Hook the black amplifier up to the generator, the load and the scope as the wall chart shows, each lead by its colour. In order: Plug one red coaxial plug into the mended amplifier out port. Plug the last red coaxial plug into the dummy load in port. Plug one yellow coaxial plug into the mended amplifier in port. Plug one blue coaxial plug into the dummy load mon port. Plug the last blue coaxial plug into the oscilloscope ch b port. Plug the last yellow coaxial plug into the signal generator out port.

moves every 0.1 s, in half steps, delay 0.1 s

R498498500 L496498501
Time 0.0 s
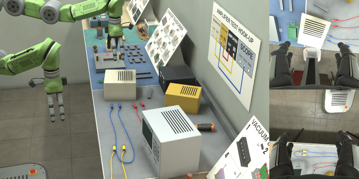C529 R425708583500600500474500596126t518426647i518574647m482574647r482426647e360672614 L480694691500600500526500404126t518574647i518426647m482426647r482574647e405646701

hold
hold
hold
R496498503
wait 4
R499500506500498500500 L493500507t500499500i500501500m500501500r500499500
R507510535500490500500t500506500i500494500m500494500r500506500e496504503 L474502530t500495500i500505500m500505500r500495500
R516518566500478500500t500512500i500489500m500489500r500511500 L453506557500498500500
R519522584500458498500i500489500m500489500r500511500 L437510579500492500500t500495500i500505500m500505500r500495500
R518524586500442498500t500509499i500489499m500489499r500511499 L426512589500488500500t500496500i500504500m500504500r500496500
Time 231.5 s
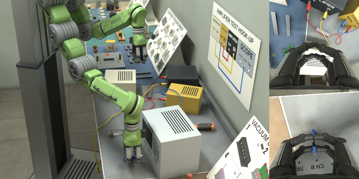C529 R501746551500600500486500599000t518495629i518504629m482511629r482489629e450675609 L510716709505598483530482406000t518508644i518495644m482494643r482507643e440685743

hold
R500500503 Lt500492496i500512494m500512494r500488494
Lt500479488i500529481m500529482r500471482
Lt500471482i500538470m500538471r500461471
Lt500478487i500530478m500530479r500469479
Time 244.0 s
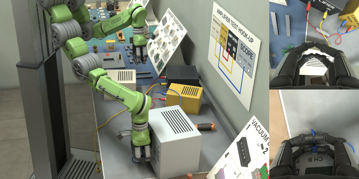C529 R509746553502600501478500598000t518495629i518504629m482511629r482489629e455673608 L510716709505598483530482406000t518507642i518496643m482495642r482506642e439685743

Lt500479488i500530479m500529480r500471480
Lt500486493i500522487m500521488r500479488
Lt500493496i500513493m500512494r500488494
Lt500500499i500504499m500502500r500498500
Lt500505502i500496502m500495502r500505503
hold
Lt500503501r500503501
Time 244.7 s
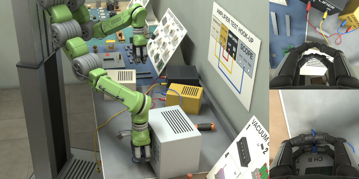C529 R509746553502600501478500598000t518495629i518504629m482511629r482489629e455673608 L510716709505598483530482406000t518509644i518494645m482493644r482508644e439685743

Lt500491496i500512494m500512494r500488494
Lt500479488i500529481m500529482r500470481
Rt500513490i500479483m500478484r500523484 Lt500471482i500538469m500538471r500462471
Rt500502497i500493494m500490494r500511494 Lt500477486i500532476m500532477r500468477
Rt500489501i500510500m500504500r500496500 Lt500484491i500524484m500524485r500476485
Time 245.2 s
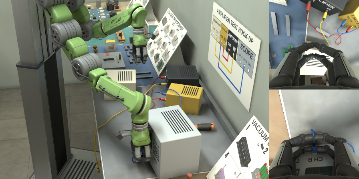C529 R509746553502600501478500598000t518495629i518504629m482511629r482489629e454673608 L510716709505598483530482406000t518506642i518496643m482496642r482505642e439685743

Rt500486502i500515502m500508502r500491502 Lt500491495i500516491m500515492r500485492
Rt500485503i500518503m500509502r500490501 Lt500498498i500506497m500505497r500494497
R496498501t500492502i500511502m500508502 Lt500505501i500496502m500496502r500504502
Rt500498500i500504500m500503500r500497500 Lt500505501m500496502r500504502
hold
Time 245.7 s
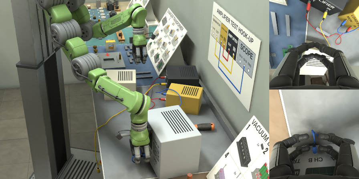C529 R509746553502600501478500598026t518479631i518521631m482520631r482479631e454673608 L510716709505598483530482406000t518509643i518495644m482493643r482507643e440685743

R496486501i500499500m500499500r500501500 Lt500494498i500508496m500508496r500492496
R492468499t500502500 Lt500480491i500526484m500526484r500474484
R475458508498500501500t500503500i500499500m500499500 Lt500471483i500538470m500538471r500462471
R457460524498500504500t500506498i500494497m500494497r500506497 Lt500477486i500532476m500532477r500468477
R444472549500500506500t500501500i500498500m500498500r500502500 Lt500484491i500524484m500524485r500476485
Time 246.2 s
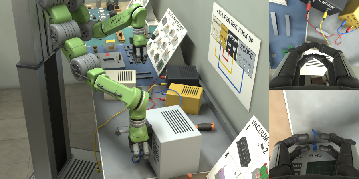C529 R505740554502600500478500598022t518482630i518520630m482520631r482480630e450676611 L510716709505598483530482406000t518506642i518496643m482496642r482505642e440685743

R444484573t500503498i500493497m500493497r500507497 Lt500491495i500516491m500515492r500485492
R450494589501490502500t500498501i500501501m500501501r500499501 Lt500498499i500506497m500505498r500494498
R458500595501476502500i500501501r500499501 Lt500505501i500496502m500496502r500504502
R464502598501464502500r500497502 Lt500505501m500495502r500504502
R471502600501454502500m500502501
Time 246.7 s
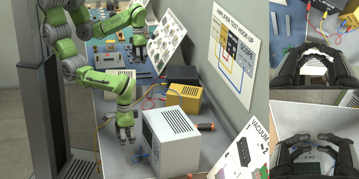C529 R492737574500600500467500594018t518483630i518517630m482517630r482483630e435684630 L510716709505598483530482406000t518509643i518494644m482494644r482508644e440685743

R479502601501446502500 Lt500494498i500508496m500508496r500491496
R488504601501444502500 Lt500481491i500526484m500526484r500474484
R499506599503448500500 Lt500471482i500538469m500539470r500461470
R507508595503456500500 Lt500477486i500532476m500533477r500468477
R512508583502470499500 Lt500484491i500524484m500524485r500476485
